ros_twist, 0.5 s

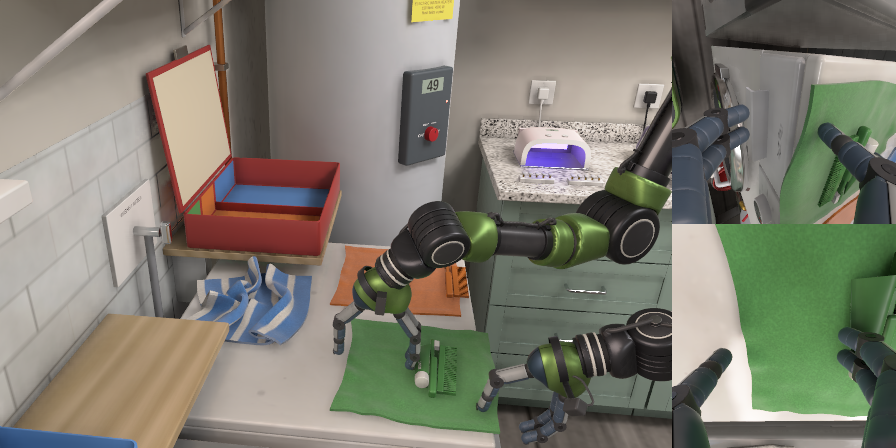R 592 7 36, 6 0 -100, -100 0 -6, 99, tips 0 -59 146, 12 58 146, -12 58 147. L 385 84 -5, 53 -1 -85, 85 0 53, 64, tips 0 41 145, 12 -40 147, -12 -40 147. Base. Camera 561 791 628, 11 -90 -42, -99 -13 1

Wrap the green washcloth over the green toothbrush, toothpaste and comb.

right_twist: {linear: {x: -0.001, y: -0.008, z: 0.041}, angular: {x: 0.01, y: -0.07, z: 0.00}}
right_gripper: {position: 0.095}
right_thumb: {thumb_x: 0.000, thumb_y: 0.003, thumb_z: 0.000}
right_index: {index_x: 0.000, index_y: -0.002, index_z: 0.000}
right_middle: {middle_x: 0.000, middle_y: -0.004, middle_z: 0.000}
left_twist: {linear: {x: 0.000, y: 0.000, z: 0.000}, angular: {x: 0.00, y: 0.00, z: 0.00}}
left_gripper: {position: 0.062}
left_thumb: {thumb_x: 0.000, thumb_y: 0.000, thumb_z: 0.000}
left_index: {index_x: 0.000, index_y: 0.000, index_z: 0.000}
left_middle: {middle_x: 0.000, middle_y: 0.000, middle_z: 0.000}
cmd_vel: {linear: {x: 0.000, y: 0.000}, angular: {z: 0.000}}
